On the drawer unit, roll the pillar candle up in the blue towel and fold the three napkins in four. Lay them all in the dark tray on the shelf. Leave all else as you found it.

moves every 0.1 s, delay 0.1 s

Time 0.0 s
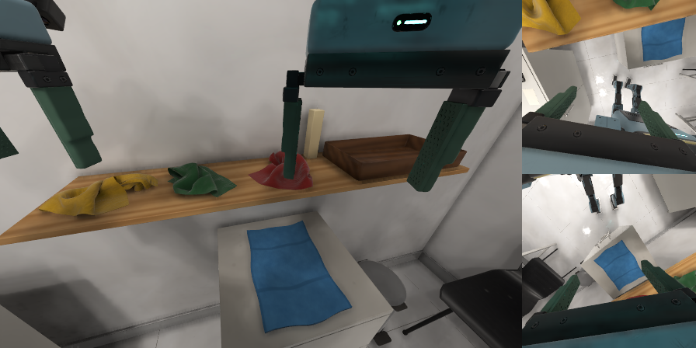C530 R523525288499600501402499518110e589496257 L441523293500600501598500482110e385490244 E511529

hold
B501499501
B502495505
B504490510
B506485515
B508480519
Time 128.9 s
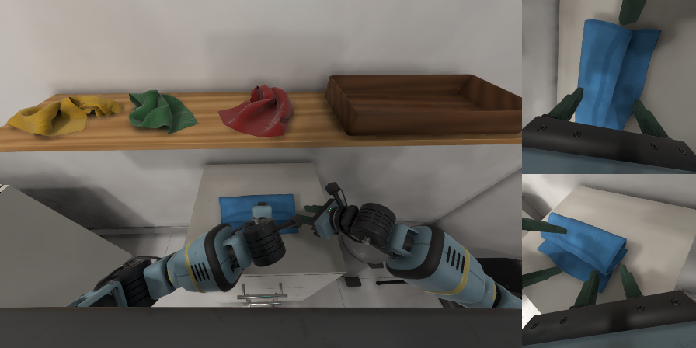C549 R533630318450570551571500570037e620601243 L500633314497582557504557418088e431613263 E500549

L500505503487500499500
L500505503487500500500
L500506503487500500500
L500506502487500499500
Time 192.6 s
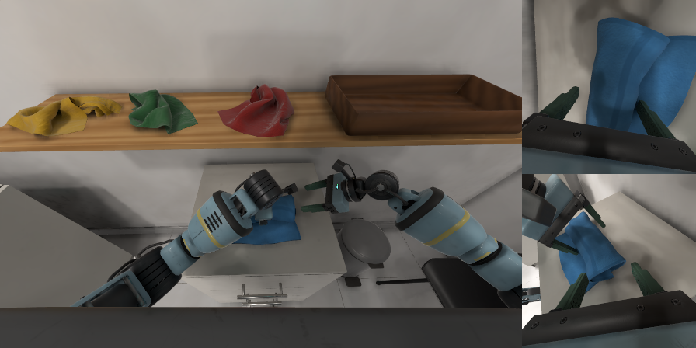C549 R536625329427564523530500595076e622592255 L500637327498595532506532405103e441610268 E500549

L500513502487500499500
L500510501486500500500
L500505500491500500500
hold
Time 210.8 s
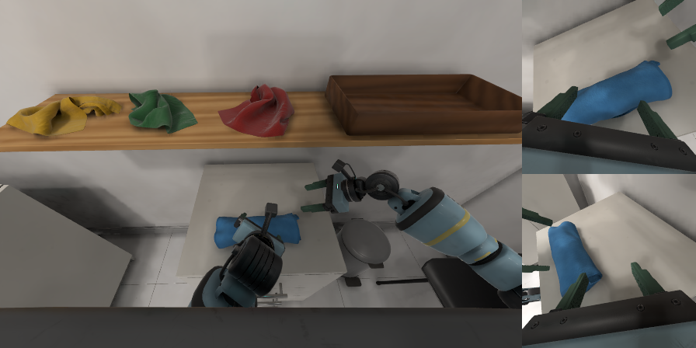C549 R536625329427564523530500595076e622591255 L499626304502576565588530462107e451627225 E500549

L499500502499486490500
L499500502499486491500e505499502
L500500501498486491500e501499507
L500500502498486490500e499499508
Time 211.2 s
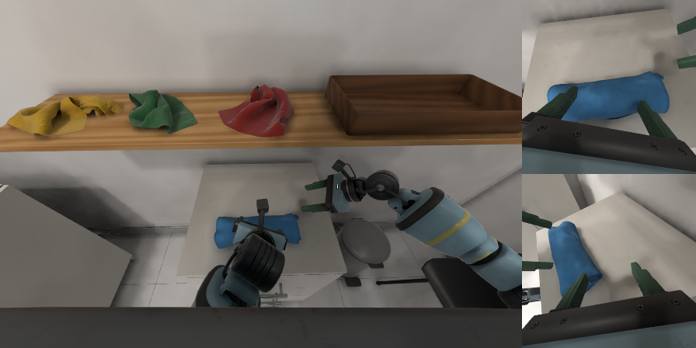C549 R536625329427564523530500595076e622591255 L499626305499577564596518479107e453626224 E500549

L500500502498486490500e499499507
L499501501499486490500e500500506
L499501501499487491500
L500505504499492495500
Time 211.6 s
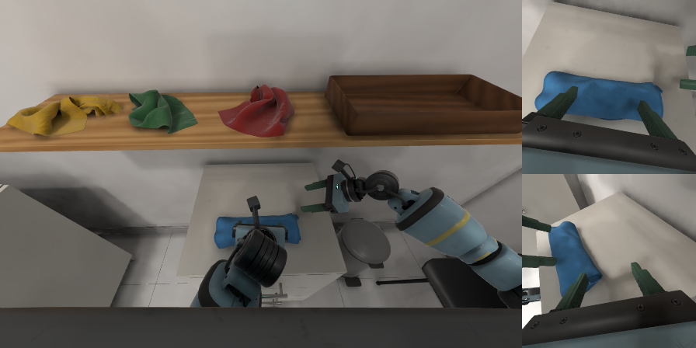C549 R536625329427564523530500595076e622591255 L499626305497578562600503500107e453626228 E500549

L501510507
L500513507
L499513507
L500508504
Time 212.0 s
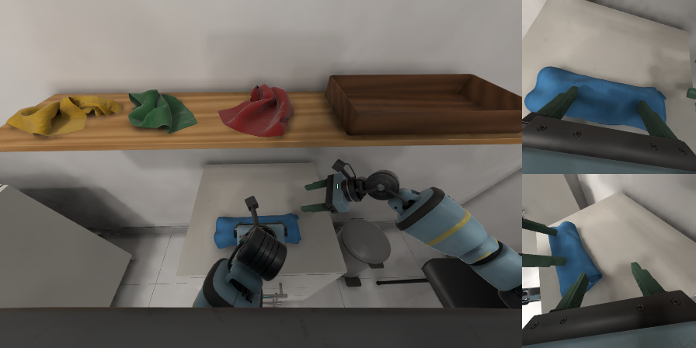C549 R536625329427564523530500595076e622591255 L499630308497579562600500505107e454626227 E500549

L500503501
hold
hold
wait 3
L500502502
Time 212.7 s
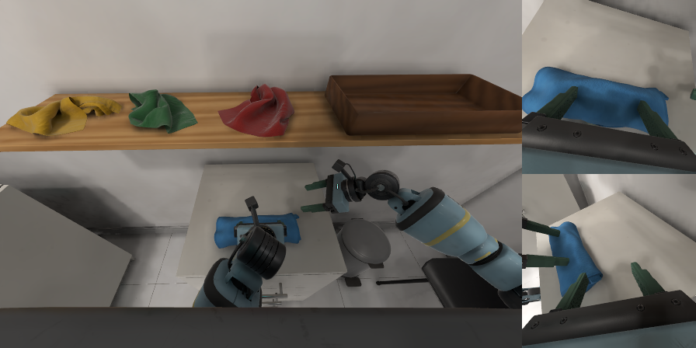C549 R536625329427564523530500595076e622591255 L499631308497578562600500505107e454626227 E500549

L500502505
L500502511
L500502517e499498513
L500502519
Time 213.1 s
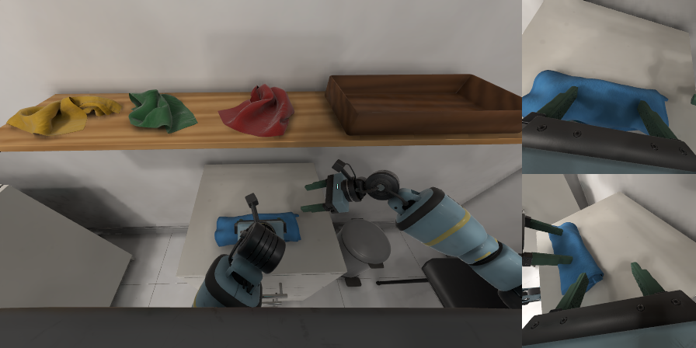C549 R536625329427564523530500595076e622591255 L499631312497579562600500505107e454626229 E500549

L499502519
L500502519
L500501519
L500499519
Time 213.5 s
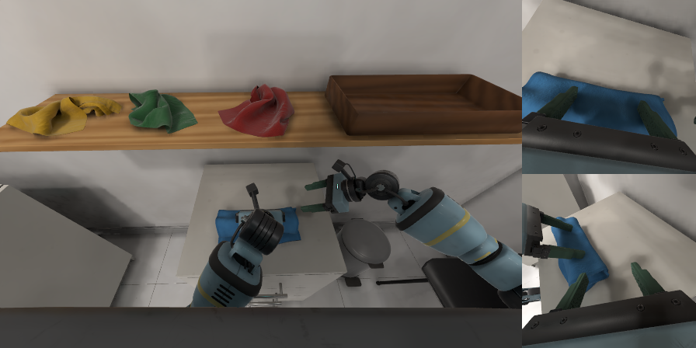C549 R536625329427564523530500595076e622591255 L498632321496579561600501505107e455624236 E500549

L501499519
L500500518500500499500
L500500518
L500499518
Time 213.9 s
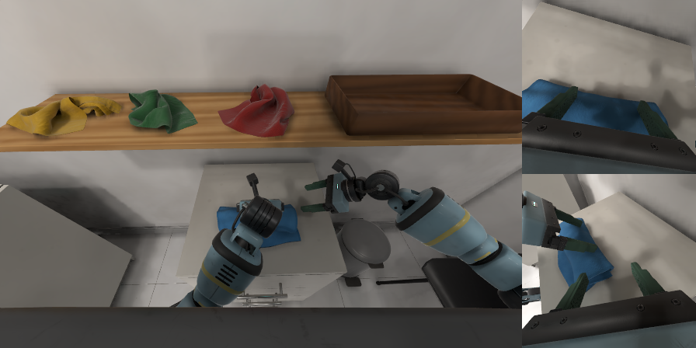C549 R536625329427564523530500595076e622591255 L498632328497579562600500505107e456623240 E500549

L500499517
L500500510
L500500504
hold
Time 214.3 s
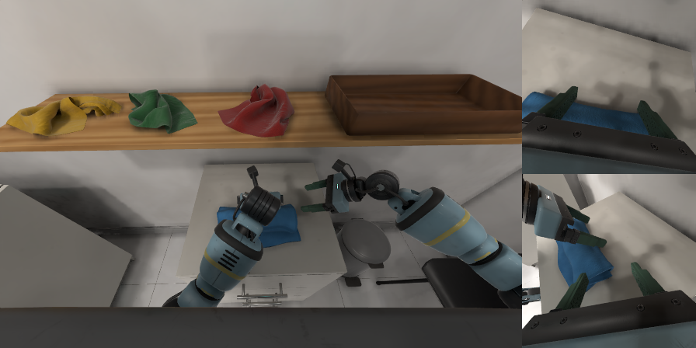C549 R536625329427564523530500595076e622591255 L498632333497579561600500505107e457621245 E500549

hold
L500490496
L500482492
L501486484e499502496
L500496475
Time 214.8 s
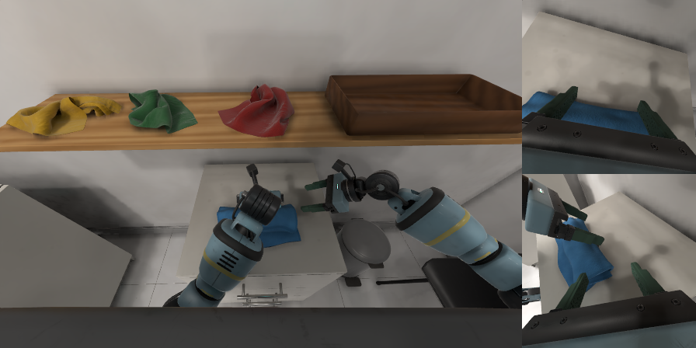C549 R536625329427564523530500595076e622591255 L498627331498579562600500505107e457621244 E500549

L499501471
L499501473
L500505482
L500510492
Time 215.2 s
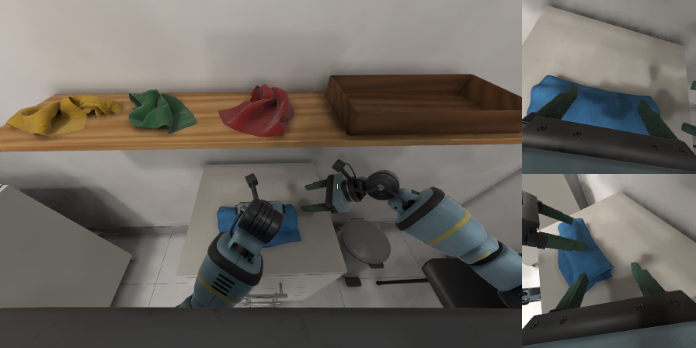C549 R536625329427564523530500595076e622591255 L498627321498579562600500505107e456623238 E500549

L500513497
L500511499
L500507499
hold
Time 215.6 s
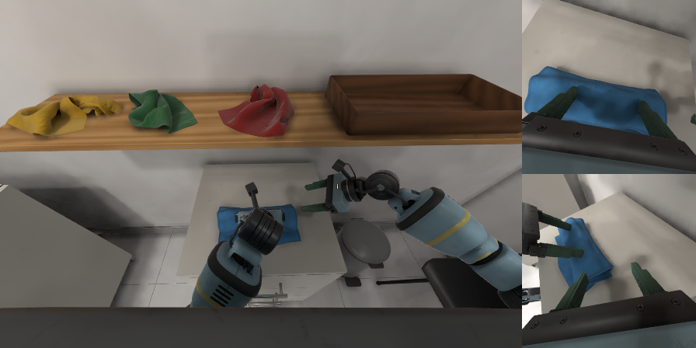C549 R536625329427564523530500595076e622591255 L498631318497579562600500505107e455625234 E500549

hold
hold
L500502508
L500502517
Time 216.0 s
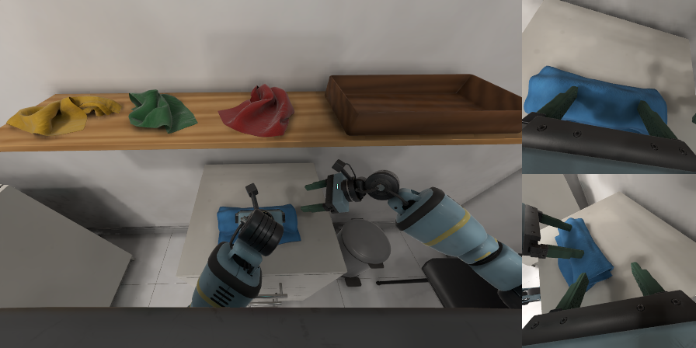C549 R536625329427564523530500595076e622591255 L498631319497578562600500505107e454625234 E500549

L500503521
L500502521
L500501520
L500501520
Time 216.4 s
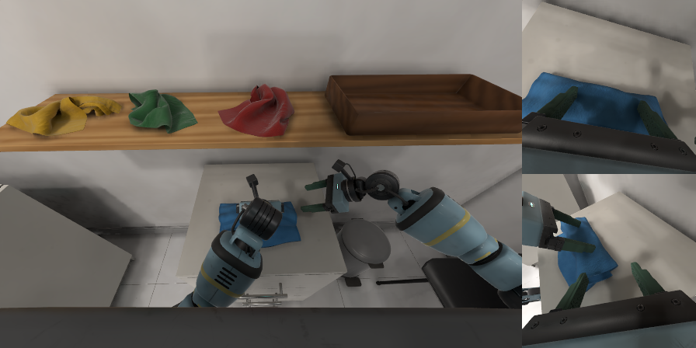C549 R536625329427564523530500595076e622591255 L498632328497579562600500505107e456622241 E500549

L500500521
L500499519e500494516
L500499512
hold
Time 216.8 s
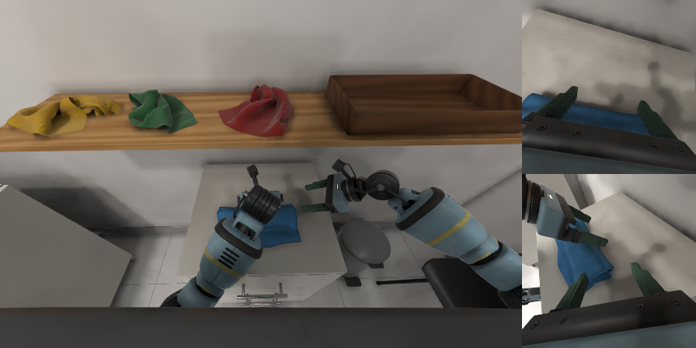C549 R536625329427564523530500595076e622591255 L498632335497579562600500505107e456620246 E500549

hold
hold
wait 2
L500490497
L500482492
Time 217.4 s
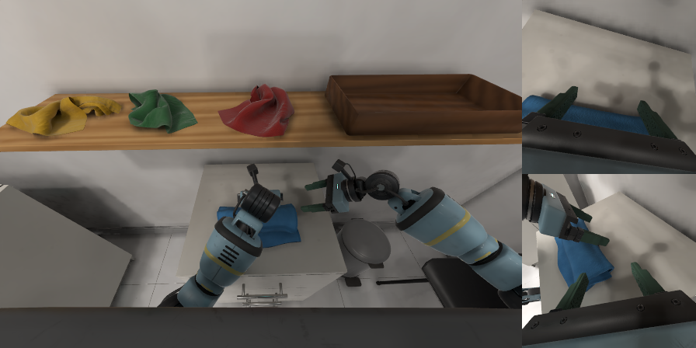C549 R536625329427564523530500595076e622591255 L498632335497579562600500505107e456620246 E500549

L501486483
L500496473
L500500469
L500500468
